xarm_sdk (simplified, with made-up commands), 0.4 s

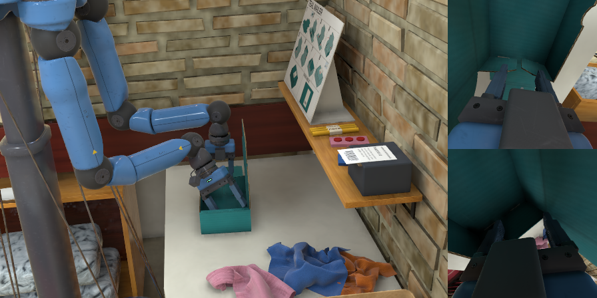R 460 -69 72, 46 -32 -83, 84 -14 52, 78. L 437 133 81, -3 0 -100, -100 0 3, 56. Base. Camera 445 -1567 946, 0 91 -41, 100 -3 -6
right.set_servo_cartesian([460.5, -68.5, 71.7, 147.8, 12.0, 73.3])
right.set_gripper_position(708)
left.set_servo_cartesian([437.2, 133.1, 80.8, 178.2, 0.0, -89.9])
left.set_gripper_position(505)
base.move(0.0, 0.0, 0.0)

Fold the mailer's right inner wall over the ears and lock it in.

right.set_servo_cartesian([460.2, -74.1, 60.4, 147.9, 12.8, 73.4])
left.set_servo_cartesian([432.6, 135.0, 65.8, 177.2, 0.2, -89.9])
left.set_gripper_position(521)
base.move(0.1, -0.1, 0.0)
